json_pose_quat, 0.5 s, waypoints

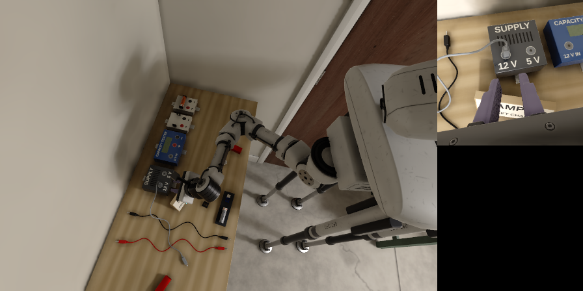R 727 20 126, 56 -26 -78, -19 -96 18, 26. Base. Camera 624 292 1036, -6 -45 -89, -100 -3 8
{"arm": {"position": [0.727, 0.020, 0.126], "rotation": [0.118, 0.942, -0.063, 0.307], "gripper": 0.026}, "base": [0.000, 0.000, 0.000]}

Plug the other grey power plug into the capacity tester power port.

{"arm": {"position": [0.691, 0.064, 0.136], "rotation": [0.300, 0.932, -0.161, 0.121]}}
